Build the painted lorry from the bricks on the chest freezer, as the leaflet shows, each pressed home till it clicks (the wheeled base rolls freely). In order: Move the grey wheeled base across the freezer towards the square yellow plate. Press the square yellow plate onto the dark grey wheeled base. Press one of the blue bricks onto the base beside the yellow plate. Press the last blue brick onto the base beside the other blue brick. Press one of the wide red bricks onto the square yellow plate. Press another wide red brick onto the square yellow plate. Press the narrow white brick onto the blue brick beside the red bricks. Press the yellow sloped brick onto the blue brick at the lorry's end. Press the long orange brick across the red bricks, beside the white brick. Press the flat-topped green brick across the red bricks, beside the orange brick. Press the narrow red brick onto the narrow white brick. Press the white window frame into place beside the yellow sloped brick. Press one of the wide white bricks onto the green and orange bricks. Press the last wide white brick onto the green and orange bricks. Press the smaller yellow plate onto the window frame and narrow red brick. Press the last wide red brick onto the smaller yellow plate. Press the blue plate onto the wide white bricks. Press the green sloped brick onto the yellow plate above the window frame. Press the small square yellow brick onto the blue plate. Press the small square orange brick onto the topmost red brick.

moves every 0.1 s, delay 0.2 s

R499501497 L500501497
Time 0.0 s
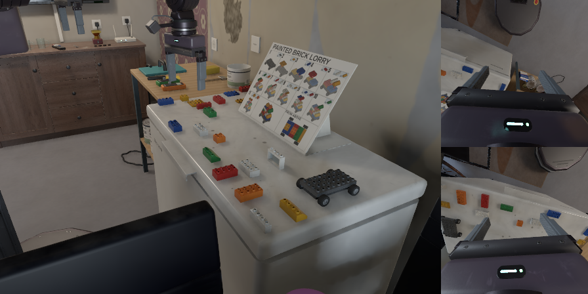C528 R476563461500600500429500571110e423474412 L375540538500600499430500571110e314440571

hold
R501501497501501500500
R502502495
R501502493502502500500
R501502493503503501500
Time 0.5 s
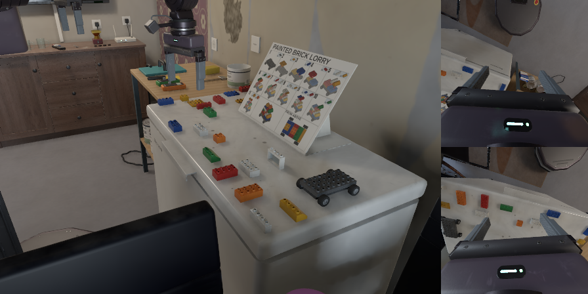C528 R476563461500600500430500571110e423474412 L374540539500600499430501571110e314440571

R500502493503504501500
R500503493503505501500
R500504494504506501500e499508495
R501505494505506501500e499512493
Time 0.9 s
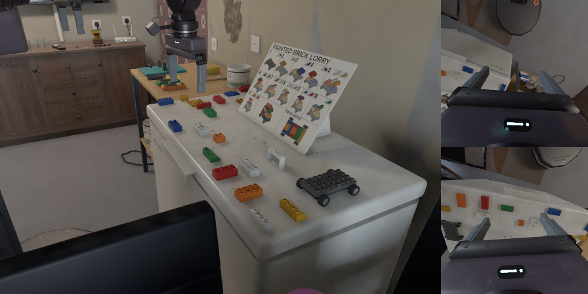C528 R477563459499600503433497574110e422475410 L375540538500600499430500571110e314440571

R501506494506506502500e499512493
R500507495507506502500e500513494
R500509497507506503500e501516494
R500510500507506503500e502518495
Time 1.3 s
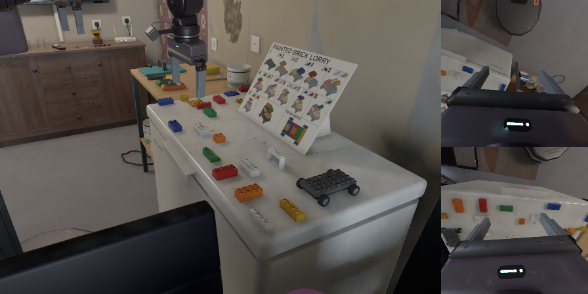C528 R478565457497599512441489580110e420480406 L375540538500600499430500571110e314440571

R499511503507506503500e503521496
R499511506507505504500e504524496
R500511509508504504500e506524499
R500511513508504504500e506523500
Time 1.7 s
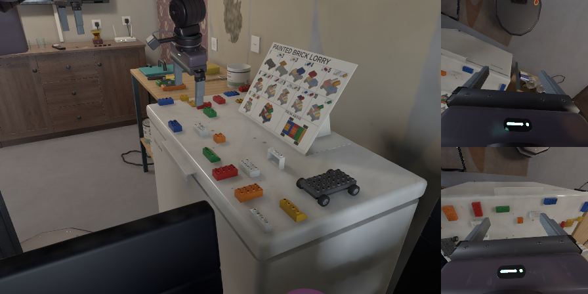C528 R478569458495597523449477583110e420486403 L375540538500600499430500571110e314440571

R500510516507503504500e508522503
R501509518507502504500e510522505
R500509521507501504500e512522508
R500508524506500504500e513518511
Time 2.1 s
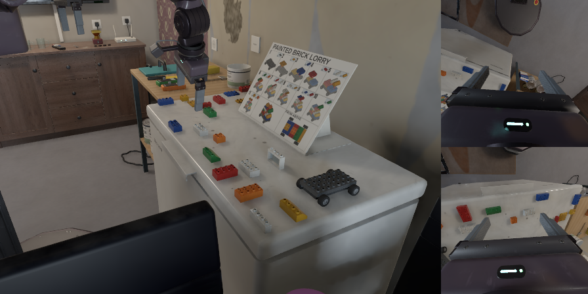C528 R478573465490594534455465582110e421495403 L375540538500600499430500571110e314440571

R498509527504498504500
R496511529503496505500
R496510530501495504500e520513523 Le489501509
R497507529500494503500e521508525
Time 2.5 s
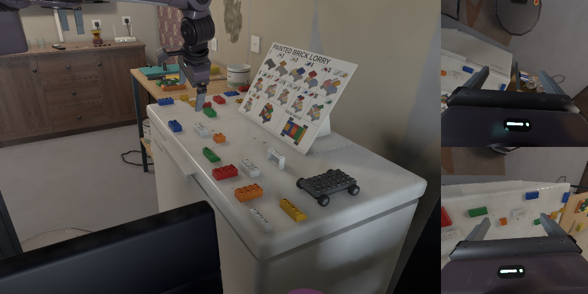C528 R478576475485590540457457579110e426502407 L375540538500600499430500571110e314440571

R499503530498493502500e522502530
R501502527496493500500e522497531
R503500521495493498500e517495530
R505498517494493497500e517490530
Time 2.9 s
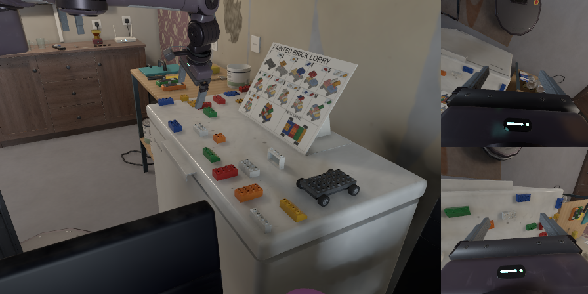C528 R476578490476590537452456575110e434506416 L375540538500600499430500571110e314440571

R508497513493494496500e516486530
R511495508493494494500e512486530
R513494504492494493500e511484529
R514494501491495493500e510481530
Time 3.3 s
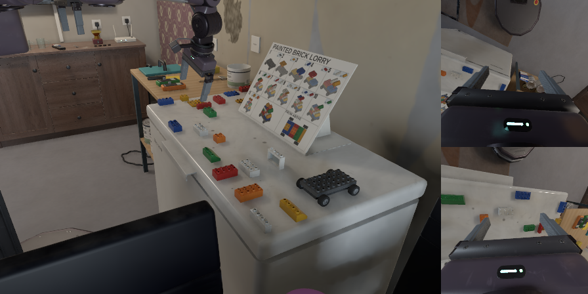C528 R478577497477593528443464574110e440502427 L375540538500600499430500571110e314440571

R516493499491496492500e507479526
R516491497492496492500e505480524
R516489495493497493500e504481523
R515490493494498494500e503483521
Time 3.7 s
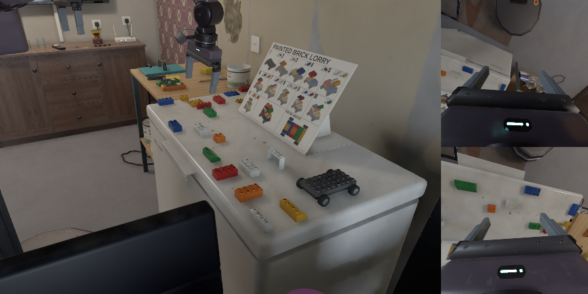C528 R485574499488598512433483573110e442495435 L375540538500600499430500571110e314439571

R513491494495498494500e502484519
R511492495495499495500e502487519
R509493495496500496500e502490517
R506496496498500497500e501491513
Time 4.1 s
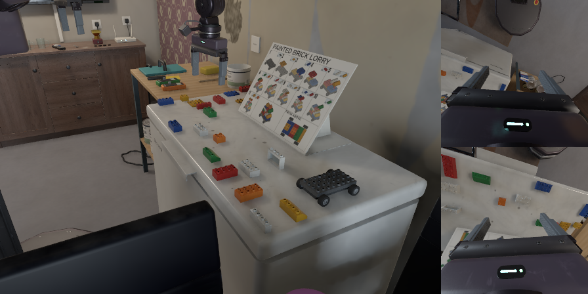C528 R491569497497600503430495571110e443489439 L375540538500600499430500571110e314440571

R503498497
hold
R500501498
hold
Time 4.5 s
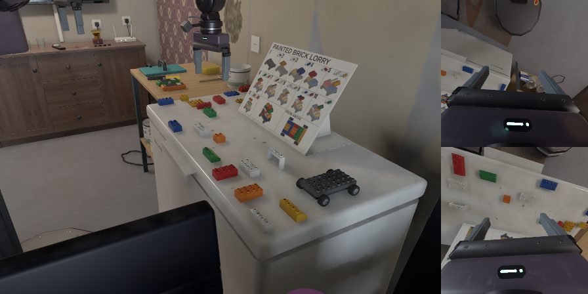C528 R493567496500600500430500571110e443487441 L375540538500600499430500571110e314439571

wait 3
R500501497
hold
R501501497
hold
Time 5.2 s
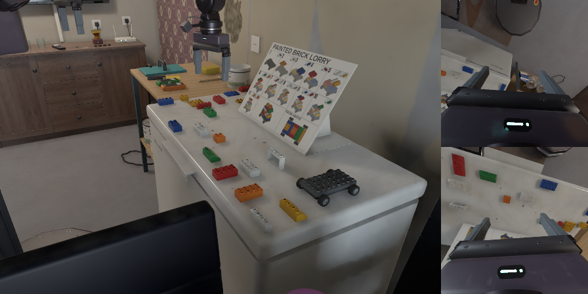C528 R493567496500600500430500571110e443487441 L375540538500600499430500571110e314439571

hold
R503506498 L500504500500499500500
R509513496500500500467 L500509503500496500466
R519527493 L500521511500490500500
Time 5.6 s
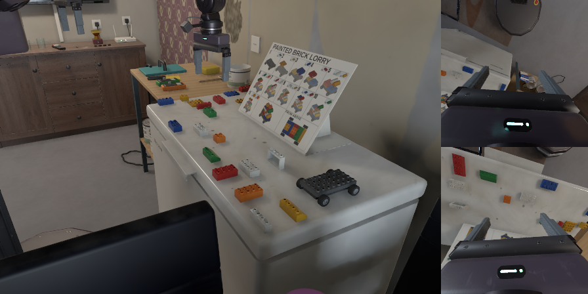C528 R493567495500600500430500571110e443487440 L375540538500600499430500571110e314439571

R528540490 L499532519501483500500
R529550490 L498541529501475500500
R525552492 L498546536500468500500
R515551495 L496548540500465500500
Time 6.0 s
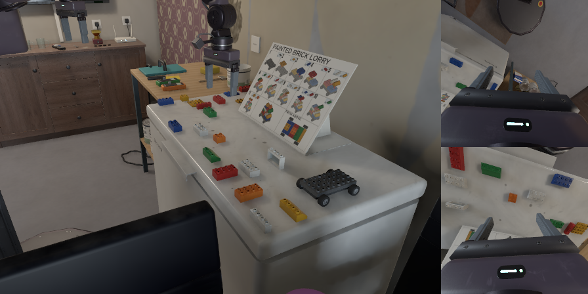C528 R502580492500600500430500571087e445491447 L374550545500600500417500556084e317443575

R505545498 L495547541500464500500
R500531498 L495546540501464500500e492538539
R500517497 L496546540501464500500e487552546
R500507498 L496547541501463500500e481560547
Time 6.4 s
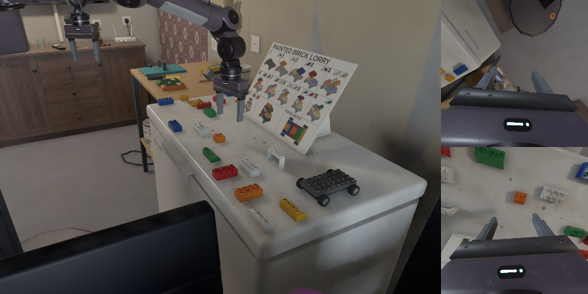C528 R508601491499600500430500571077e447503456 L372571564500600499400500505076e320455588

Re500503509 L496548543501463500500e477558538
L496547542501464500500e476551528
L497544541501464500500e475550522
L497536541501464500500e476539516
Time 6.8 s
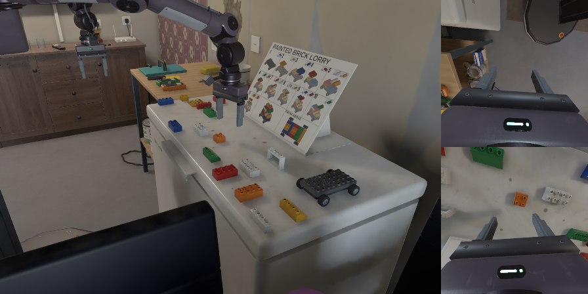C528 R508603491500600500430500571077e447506457 L370592583500600499413499451076e317478604

L496527541501464500500
L497515540501464499500
L497505537501466499500
L498500531501473500500
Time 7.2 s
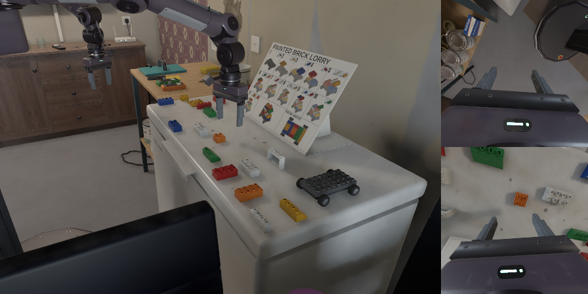C528 R508603491500600500430500571077e447506456 L368607601499600500452499412076e311494610

L498500522500480500500
L500500512500488500500
L500500505500494500500
hold
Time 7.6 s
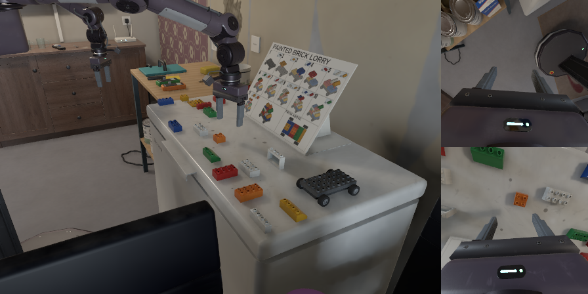C528 R508603491500600500430500571077e447506456 L366607615500600500488500401076e305497612

hold
L501500498
hold
hold
B504495496
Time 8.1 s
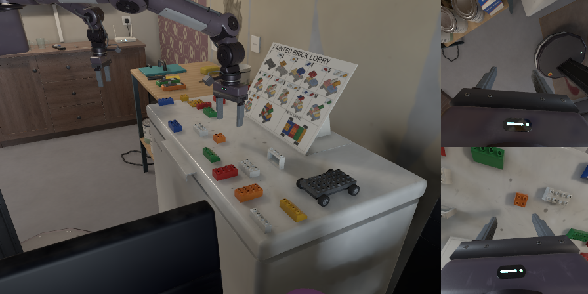C528 R508603491500600500430500571077e447506456 L367607615500600500491500400076e305498612

B511488489
B520479481
B527470474
B533463468
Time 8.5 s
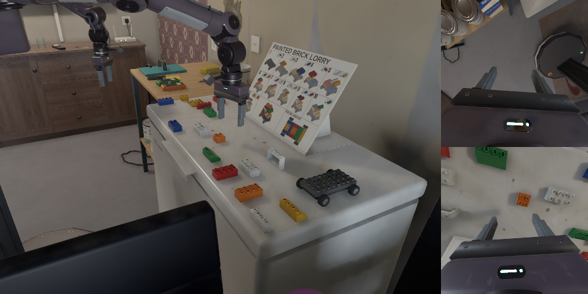C528 R509602490501600500430500572077e449506455 L369607615500600500490500401076e310498612

B537458463
R496498497 B541455461
B543454459
B541456456
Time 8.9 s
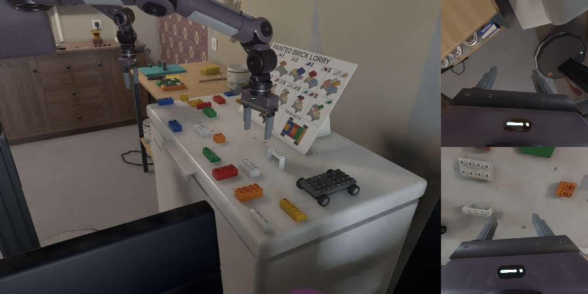C528 R531604468500600500438500579077e465506439 L405607607500600500479500402076e341498611

B539459457
B534461460
R498501504 B530465465
B525473473
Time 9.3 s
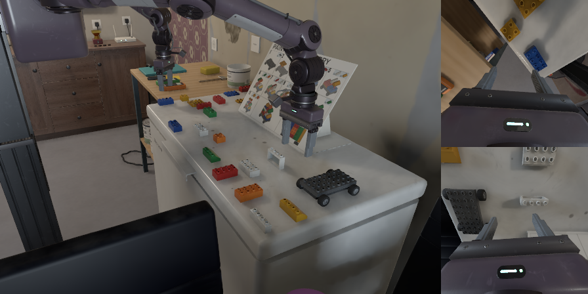C528 R554603439500600501448499586077e486505420 L446606593500600500468500405076e383498606

B519481481
B511490489
hold
hold
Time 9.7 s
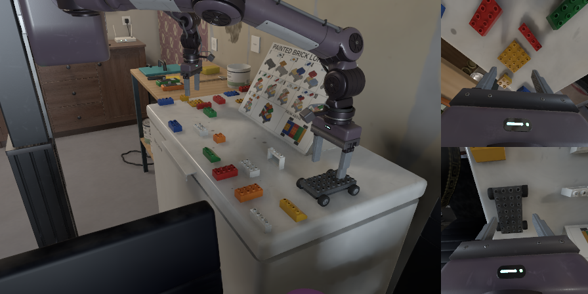C528 R566604420500600500455499590077e497505406 L471607582499600500460500408076e411499599

hold
L500501500
hold
hold
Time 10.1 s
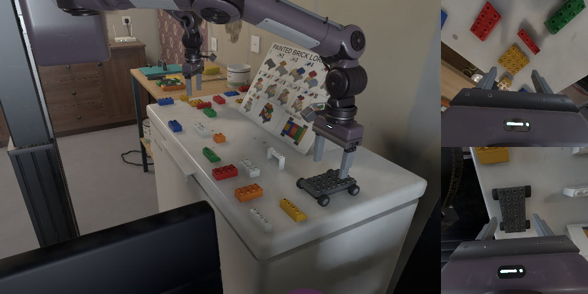C528 R566603417500600500457500590077e498505405 L473607581500600500459500409076e412498598

hold
hold
hold
hold
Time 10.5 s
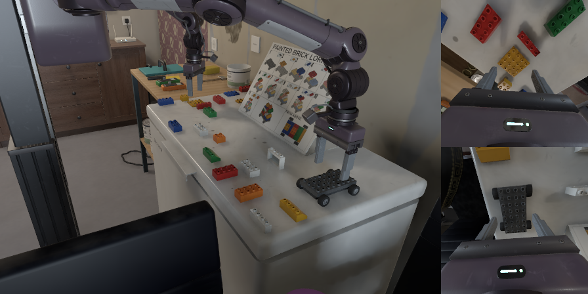C528 R568604417500600500457500590077e498506406 L474607580499600500459500409076e413499598

R498506500
R498513500
R498519500
R498521500
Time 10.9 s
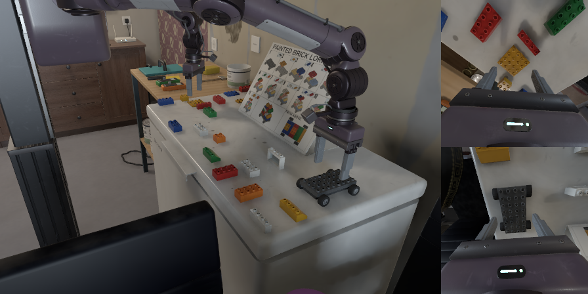C528 R567604417500600500457500590077e498506406 L474607580500600500459500409076e413499598

R498519500
R498515500500500500475
R498510500
R498505500
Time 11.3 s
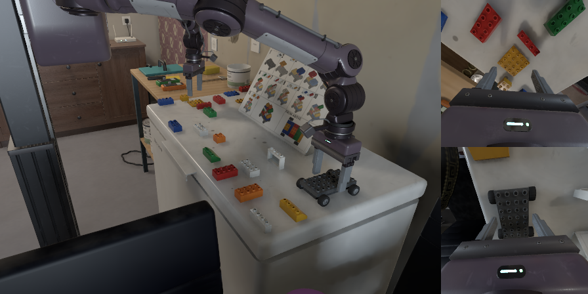C528 R567612417500600500457500590077e499511409 L474607580500600500459500409076e413499598

hold
hold
hold
hold
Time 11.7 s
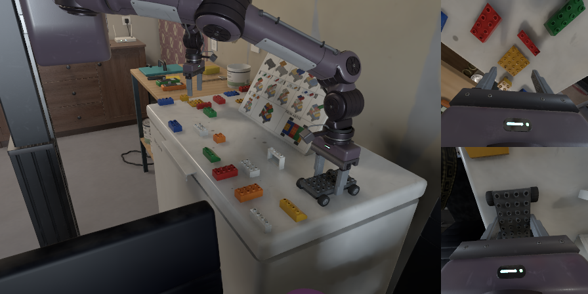C528 R567615417500600500457500590063e499513410 L474607580500600500459500409076e413499598

hold
hold
R497497501 L499501500500498500500
R496492503500499499500 L499501500500495500500
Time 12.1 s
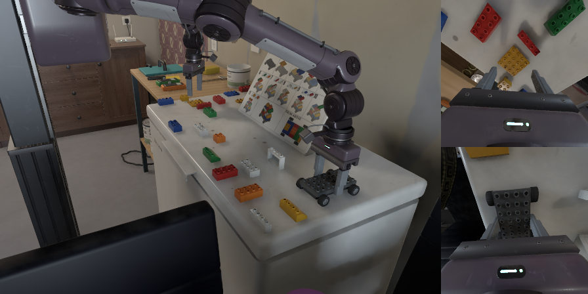C528 R567615417500600500457500590063e499513410 L474607580500600500459500409076e413499598

R493480510500496499500 L499501500500489500500
R489469519500492500500 L498501501500481500500
R483467532500487500500 L498500501500472500500
R477472543500483500500e498477496 L499501501500466499500
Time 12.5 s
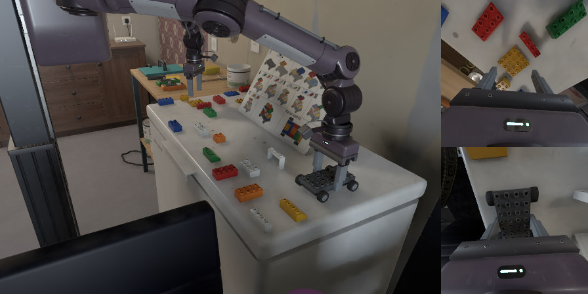C528 R566612419500600500454500589063e498510406 L474607580499600500467500406076e413499598

R473483551500479500500e501482504 L499502500500463500500
R471493555499477501500 L499502500500462500500
R471499556500477501500 L500502500500462500500
R472500557500477500500 L499501501500461500500
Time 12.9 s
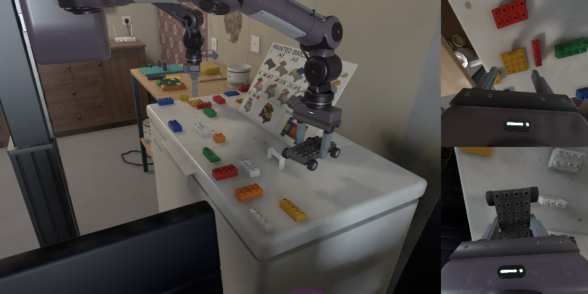C528 R557600436501600500433500575063e497500402 L474607580500600500515500401076e412502599

R471500556500477500500e507495526 L499500501501461500500
R470500556501477500500e507493531 L498500500501462500500e500505499
R471499555500477500500 L499500500500462500500
R471499556500477500500 L500499500500461500500
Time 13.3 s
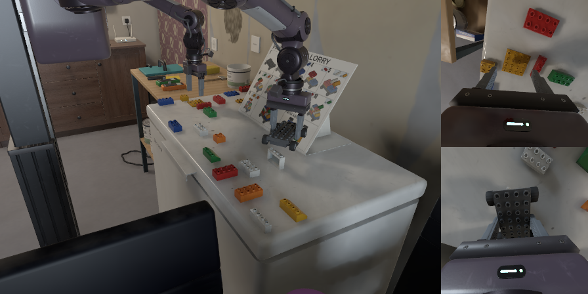C528 R547599458500600500414500551063e500499411 L474607581500600500562500422076e410506599

R471502555500477500500 L498502500500461500500
R471501556501477500500 L500502500500461500500
R471504555501477500500e500500546 L499502499500462500500
R472509554500477500500e497502550 L499503499501464500500
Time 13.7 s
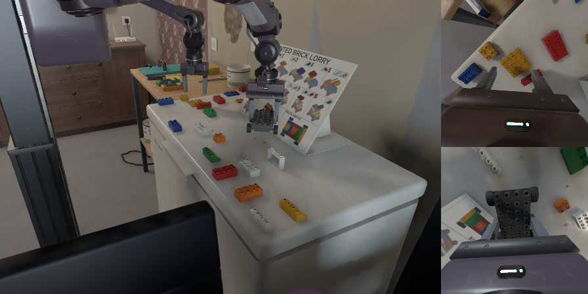C528 R534599482500600499402500518063e502498426 L474607580499600500595500469076e409509600

R473517553500478500500e493509553 L499507499501470500500
R473523550500479500500e490512552 L500510499500477500500
R478522542501483500500 L500508500500486500500
R484520531501487500500 L500504499500493500500
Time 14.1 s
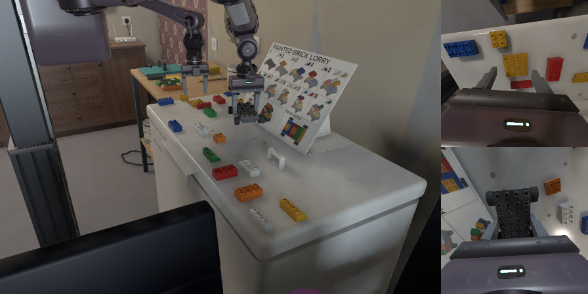C528 R520604510500600500402500478063e501500447 L474609581500600500596500529076e409512600

R490514517501492500500 L499502498500497500500
R495507506500496500500
R499502501
R499501499
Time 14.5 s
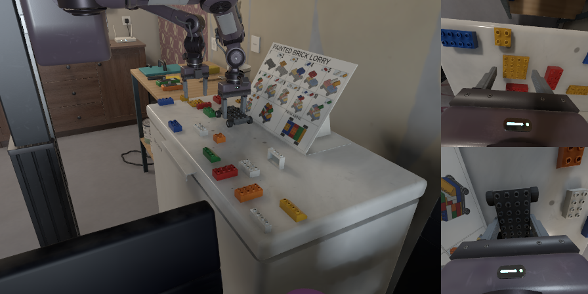C528 R512612524500600500409500459063e496506461 L474611581499600500590501543076e409514599

hold
hold
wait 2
L499500498
L499500497
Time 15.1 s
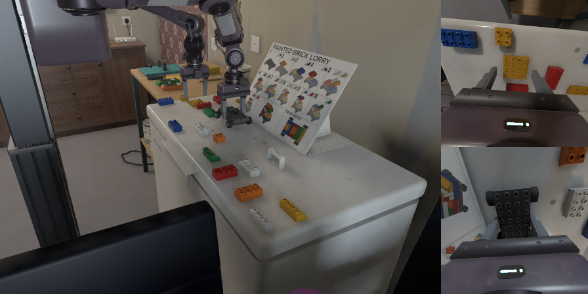C528 R512612525500600500409500458063e495506462 L474611581499600500591501543076e409514599

hold
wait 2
R499503498
R499506497501499499500
R498507497
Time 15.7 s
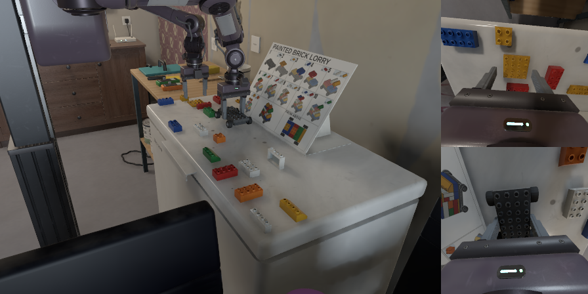C528 R512612525500600500409500458063e495506462 L474611580499600500590501543076e409514599

R498507497
R499505497
R499503498
R499503498
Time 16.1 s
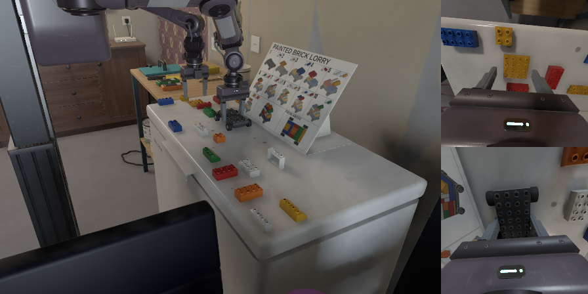C528 R512615524500600501410501457063e496507462 L474611580499600500591501543076e409514599

hold
hold
hold
hold
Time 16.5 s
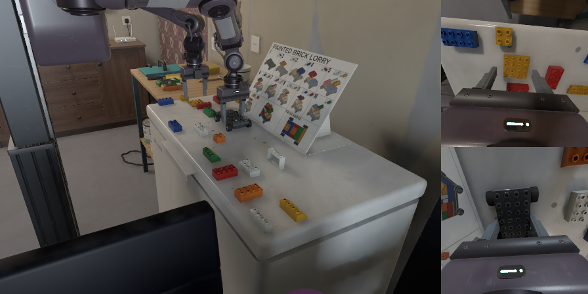C528 R512615524500600500410500457063e495508462 L474611580499600500591501542076e409514599

hold
L500504499
L501508499
L502512499500499499500
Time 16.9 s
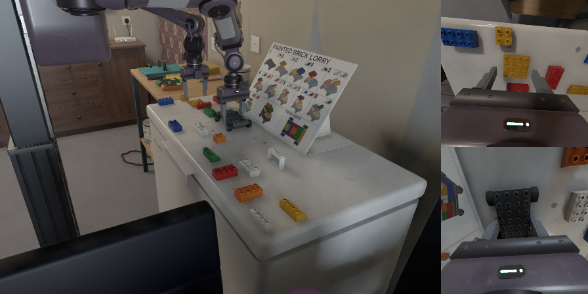C528 R512615524500600500410500457063e496508462 L474611580499600500591501542076e409514599

L502514499
L501513498
R499503498500500499514 L500510498501500500475
L500506499
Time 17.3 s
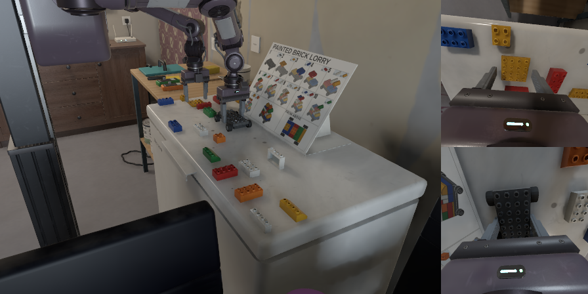C528 R512615524500600500410500457063e496508462 L475616581500600499590500543076e410516599

R499503498 L499504499
hold
hold
hold
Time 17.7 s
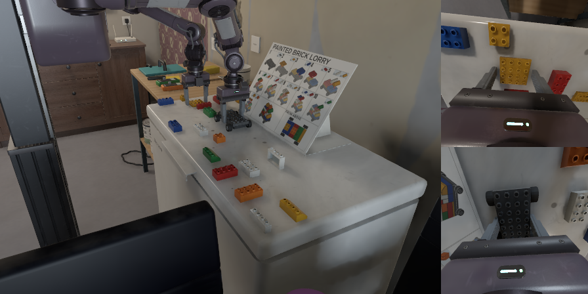C528 R512615524500600500410500457063e495508462 L475619580500600500590500543075e411518598

hold
hold
hold
R500496498
R500490498
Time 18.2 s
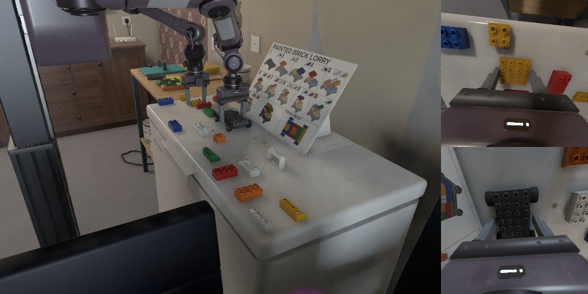C528 R512616524501600500410501457077e495508462 L475619580500600500590500543062e411518598

R499481499
R498474499500499500500 L500500499
R498478497500497501500 L500497499
R496486494500495501500 L500492498
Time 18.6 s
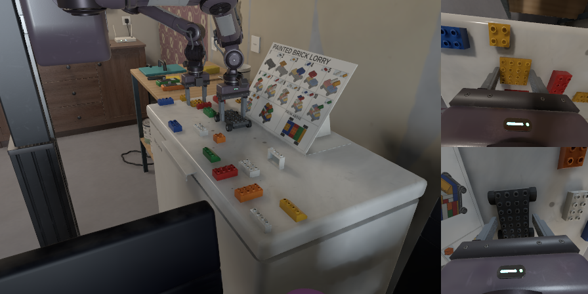C528 R512613524501600500410501457077e496505461 L475619580500600500590500543062e411518598

R491492487500488500500 L502481494
R486494480500479500500e504484486 L506472489
R481494472500471500500e505480479 L514469478
R477493467500466500500e504477475 L520474466e527486486
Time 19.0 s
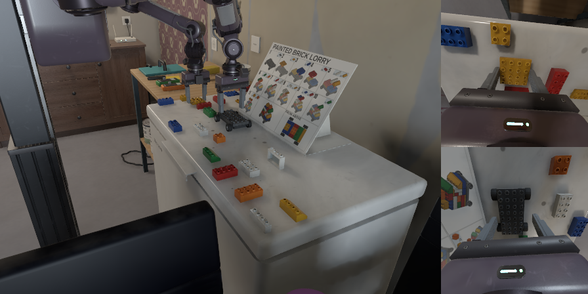C528 R510604522500600500415500448077e498500457 L475615580500600500590500543062e411516598

R475492464500463500500e502477475 L527484457e537485477
R476492464500462500500e501477475 L531493452500501500500e543491471
R475494465500462500500e499479477 L533499448e543493464
R474495465500462501500e500487474 L532501448e542493459
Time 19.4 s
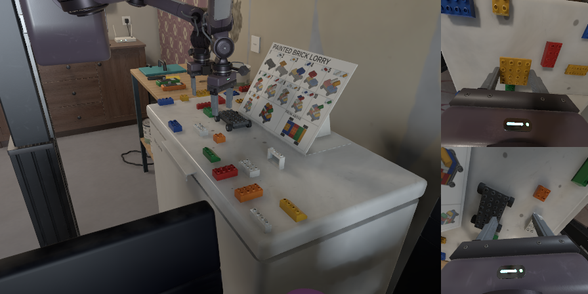C528 R502601510501600500444501417077e500490446 L482604569500600500590500543062e421510593

R474498466499462501500e501495472 L531502450e538492453
R476500468500464500500e501501473 L529505454e534497454
R480501473500470500500e502508473 L524508462
R484501479499477500500e502511477 L517510471
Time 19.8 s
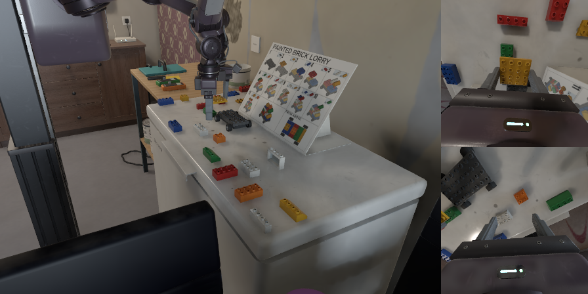C528 R490598493500600501506501400077e500485434 L499604544500600500590500543062e439507576

R489501488499486500500e501508486 L510509483
R494501495500493500500 L504506494
L500504499
L498503501
